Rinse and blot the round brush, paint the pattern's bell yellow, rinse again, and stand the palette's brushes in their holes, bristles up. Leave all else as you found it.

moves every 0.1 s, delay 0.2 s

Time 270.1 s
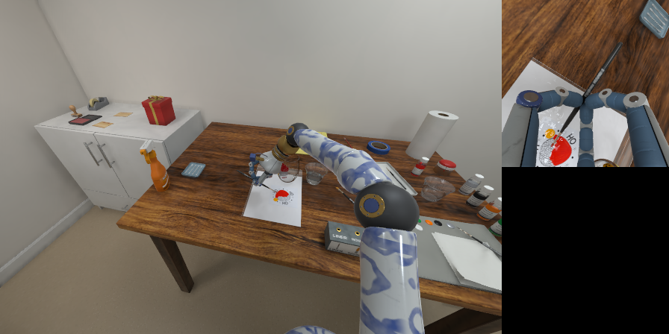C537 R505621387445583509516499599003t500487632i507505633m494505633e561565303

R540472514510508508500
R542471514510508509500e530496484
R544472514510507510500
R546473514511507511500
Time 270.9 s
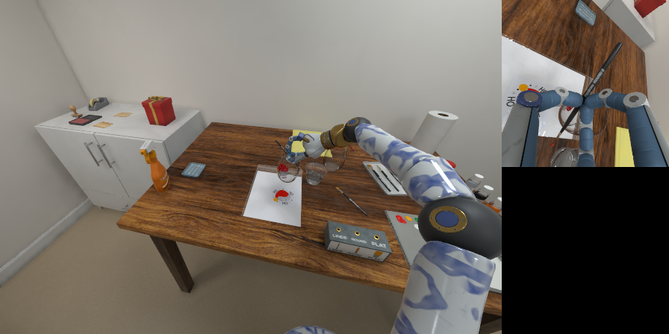C537 R537600399433561542538481590003t500487632i507505633m494505633e582563292

R537496514513504512500
R531503513513503511500
R522506510510503509500
R514506507506502506500
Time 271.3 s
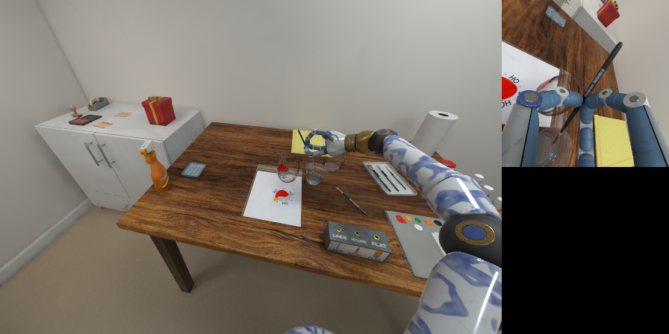C537 R557594407426536558550471582003t500487632i507505633m494505633e595571289

R506504503503501503500
hold
hold
hold
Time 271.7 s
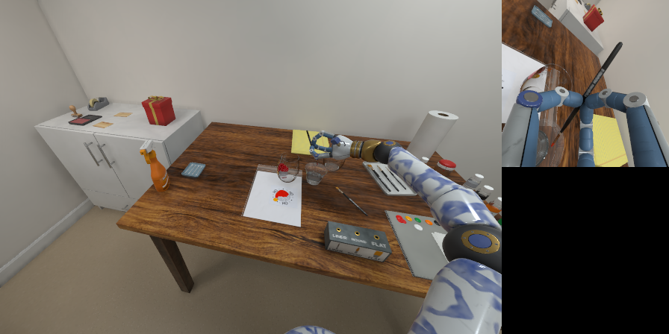C537 R562596409426525562554468578003t500487632i507505633m494505633e601578289

R500505500
R501512499
R501521500499500500500
R501527500
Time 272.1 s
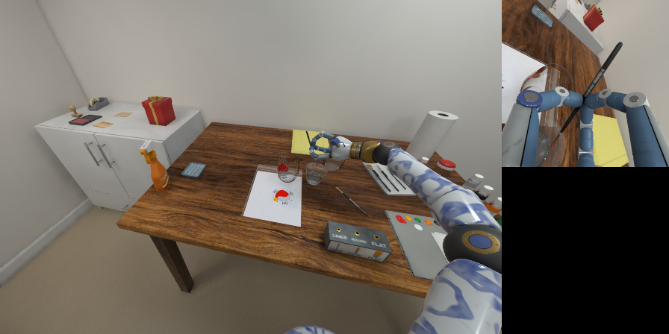C537 R562598409426525562554468578003t500487632i507505633m494505633e601578289

R500529500
R500526499
R500520500
R500513500
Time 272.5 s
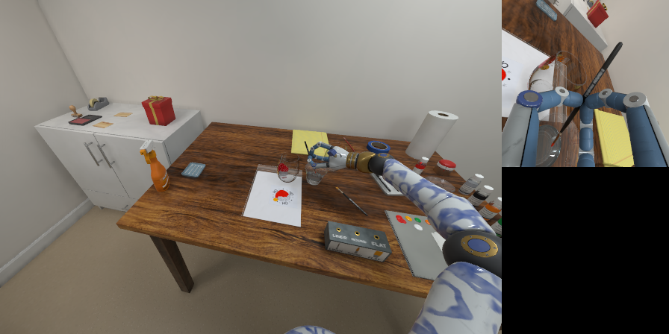C537 R562609409426526562554469578003t500487632i507505633m494505633e604583289

R501506503
R502501505
R496500503
R491500498
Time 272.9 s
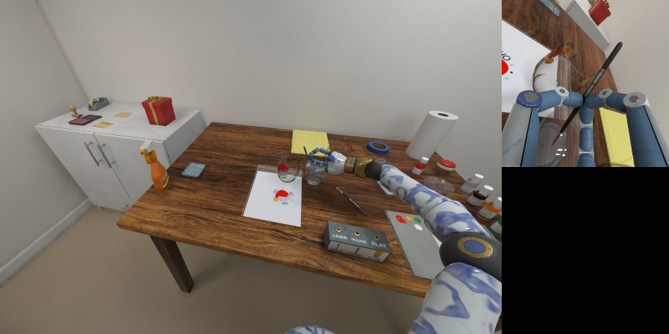C537 R562614410426526562554469578003t500487632i507505633m494505633e605586290

R495500492
R503499489
R509499494
R512500502
